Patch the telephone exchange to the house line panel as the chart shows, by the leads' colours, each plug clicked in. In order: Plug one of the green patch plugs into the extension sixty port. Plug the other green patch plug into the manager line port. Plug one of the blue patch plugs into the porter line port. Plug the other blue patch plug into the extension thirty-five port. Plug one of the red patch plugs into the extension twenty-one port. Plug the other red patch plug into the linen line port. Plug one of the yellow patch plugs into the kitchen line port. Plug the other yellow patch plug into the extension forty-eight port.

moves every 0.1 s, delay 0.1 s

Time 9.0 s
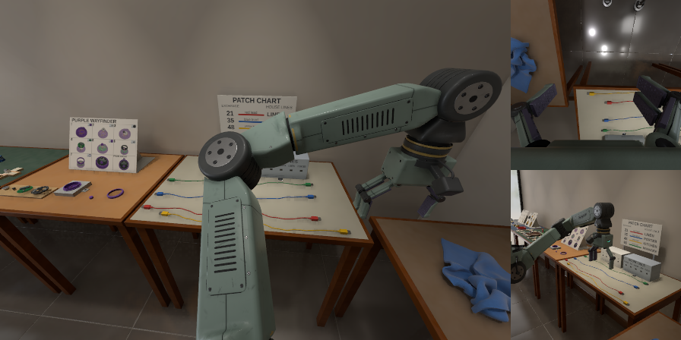C532 R573575323500600500400500509120e488545325 E505532

hold
B503502500
B511506499
B521512498
B531518498
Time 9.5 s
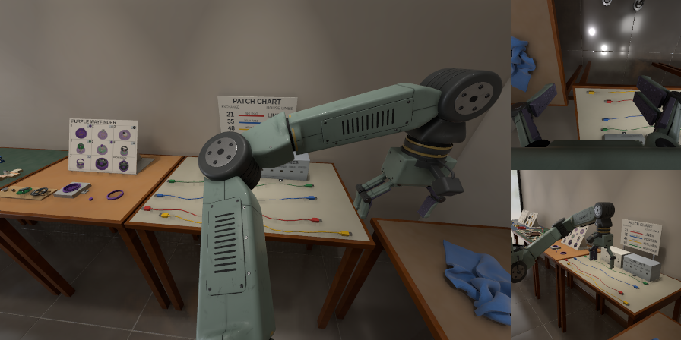C532 R573575323500600500400500509120e488545325 E505532

B540523498
B548526497
B552528496
B555530496
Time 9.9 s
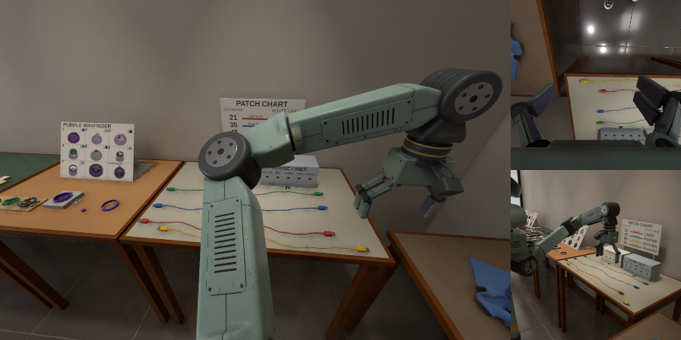C532 R573575323500600500400500509120e488545325 E505532

B554531496
B553530497
B550528497
B545525497
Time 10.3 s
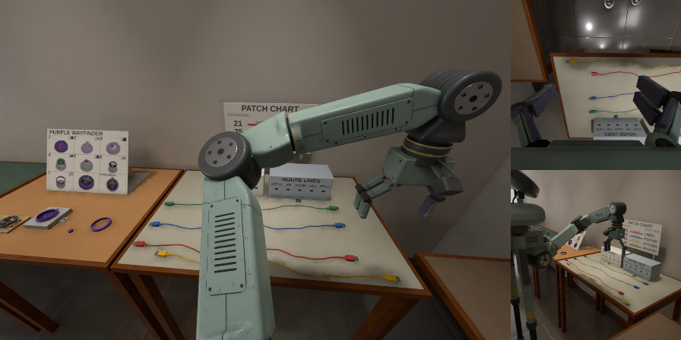C532 R573575323500600500400500509120e488545324 E505532

B538522497
B529516498
B519510499
B510505499
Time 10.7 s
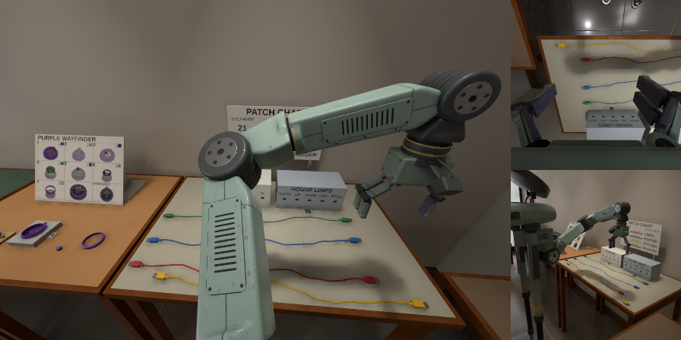C532 R573575323500600500400500509120e488545324 E505532

hold
hold
hold
hold
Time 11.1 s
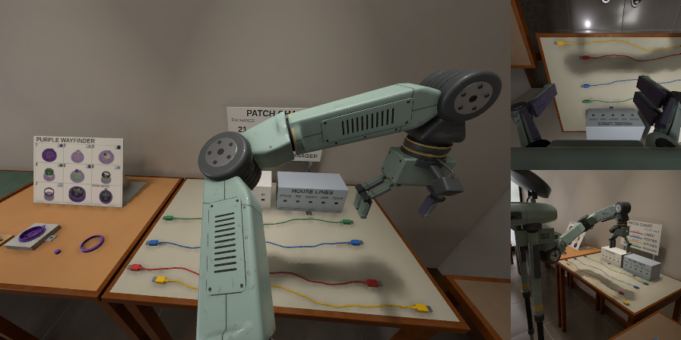C532 R573575323500600500400500509120e488545325 E505532

hold
hold
hold
E496511
E489532
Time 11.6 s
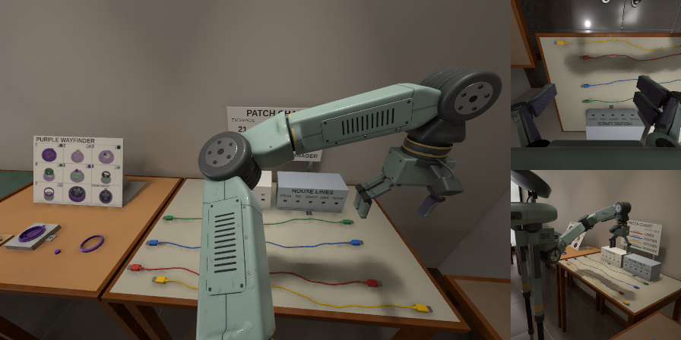C532 R573575323500600500400500509120e488544325 E504532

E482550
E482552
hold
hold
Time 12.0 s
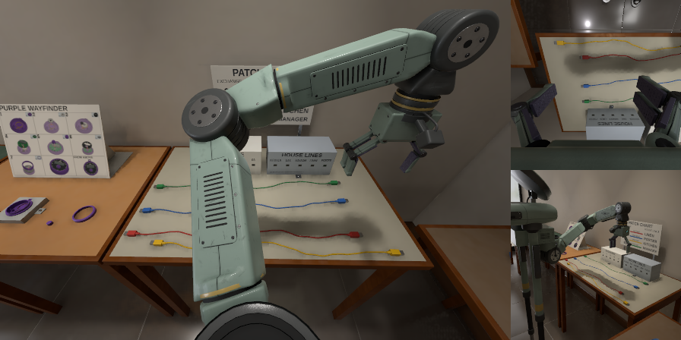C544 R566570330500600500400500502120e481540325 E500543

hold
hold
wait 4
R501500499
R502501497499500498500
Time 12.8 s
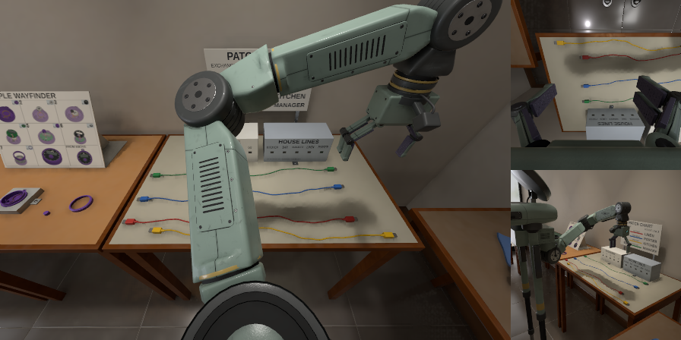C545 R565570330500600500400500501120e480540325 E500545

R504501494497499496500e496500499
R505501492495498495500e494499498
R507501490495498494500e493499498
R509501486493498492500e492500498
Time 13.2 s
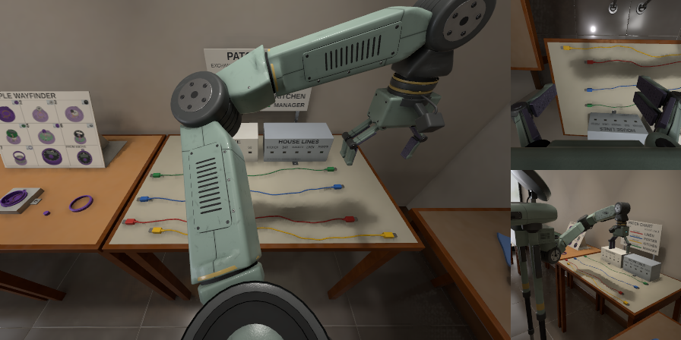C545 R568570327507600494400507499120e478540325 E500545

R511499483491497491500e490500497
R512497482490495490500e488500496
R514495479488494488500e487501496
R515493477487493487500e485501496
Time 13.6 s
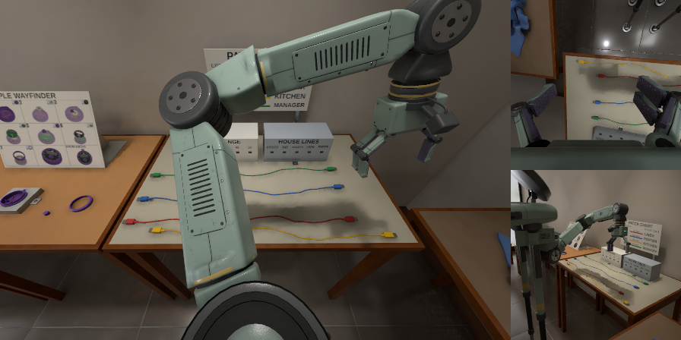C545 R573569318523595480403521490120e473539323 E500545

R517489475485492486500e483501495
R518484474482491485500e482501493
R518479475480489484500e481501492
R518475478479487484500e479502492
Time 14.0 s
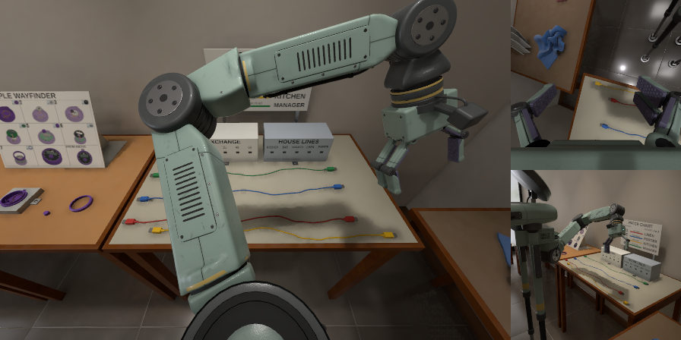C545 R580563307546580463412536469120e466539320 E500545

R518470481477485484500e479502491
R517466486475483484500e478503490
R516462492473481484500e478503489
R514458499471479484500e477502487
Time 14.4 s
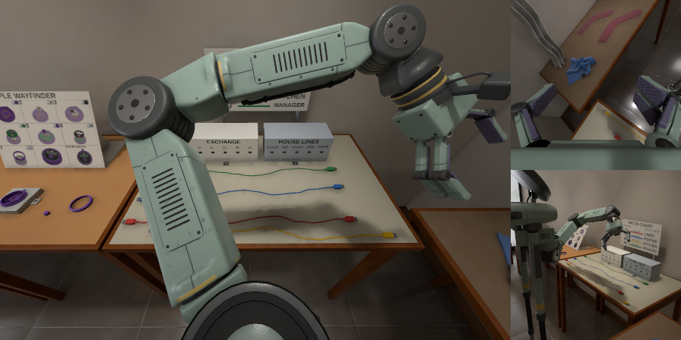C545 R588548301573551454433536435120e457539315 E500545

R511457509470478484500e477502486
R508458519468476485500e477503485
R503462529467474486500e477503484
R497468538466473487500e477503483
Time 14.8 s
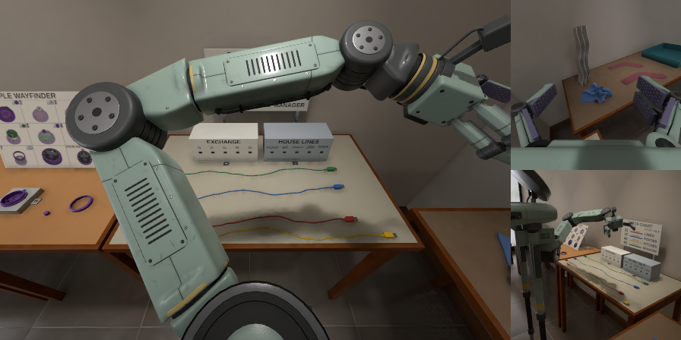C545 R592530308594514470469507405120e447538308 E500545

R490474545468472488500e478502481
R486479548474470489500e480497478
R483486542484470491500
R480495539490469495500e488486474
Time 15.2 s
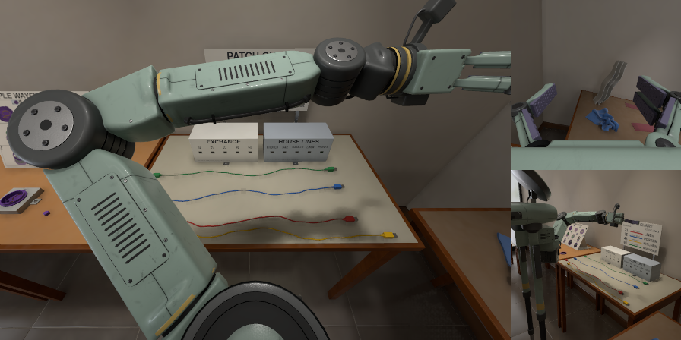C545 R587521327599495511509472405120e439536299 E500545

R474503546488467498500e492485476
R467511559480466498500e496490485
R459518569473465495500e499496494
R450527569469464493500e500498498
